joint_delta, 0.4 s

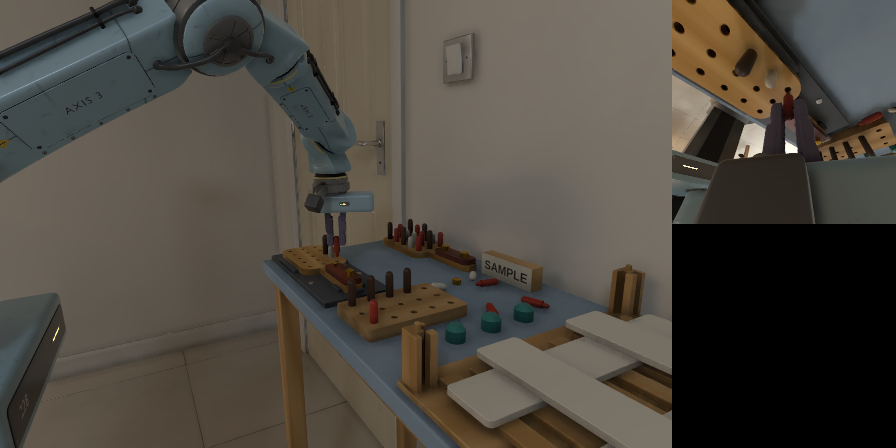R joints 10 59 48 81 -67 71 -33, 641 165 67, 0 -1 -100, 88 -48 1, 10. Torso joints 500. Base. Camera 341 -554 278, 38 90 -23, 92 -40 -4

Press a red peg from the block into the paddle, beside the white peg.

R499506496502498491506490 B500500500
